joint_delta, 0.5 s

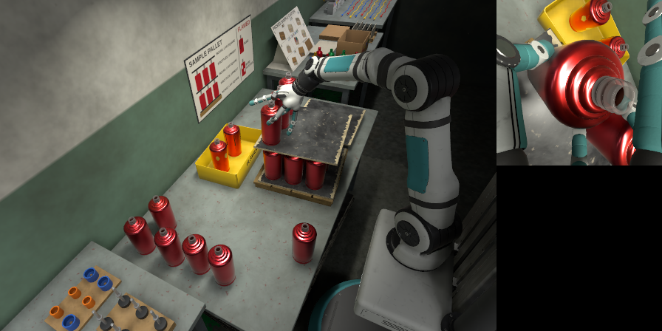R joints 39 17 97 40 45 19, 621 -314 374, 61 8 -79, 14 -99 0, 78, tips 0 -53 146, 94 -31 144, 26 38 147, -24 34 146, -89 -29 145. Torso joints 590. Base. Camera 209 583 1040, 38 -62 -69, -89 -46 -8

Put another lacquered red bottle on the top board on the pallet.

R528393544469544559526t500489500i514495489m509511500r490514500l483495490 B500500500
